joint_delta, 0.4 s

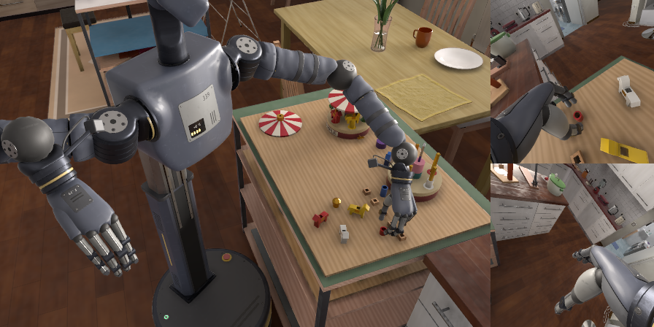R joints 68 124 -36 132 112 -71 20, 304 -408 1329, 0 0 -100, 100 0 0, 96, tips 15 -12 123, 21 106 124, 4 106 125, -13 107 122, -28 104 102. L joints 63 51 -91 67 124 -40 -46, 571 282 915, -17 -19 -97, -75 66 0, 41, tips 15 -18 125, 24 -74 125, 6 -75 125, -10 -40 66, -22 -39 59. Torso joints 846. Base. Camera 796 -569 1903, -51 54 -67, 76 65 -5

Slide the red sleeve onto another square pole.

L490493504490501503492488t500493500i500504500m500506500r500500500l500500500 B500500500
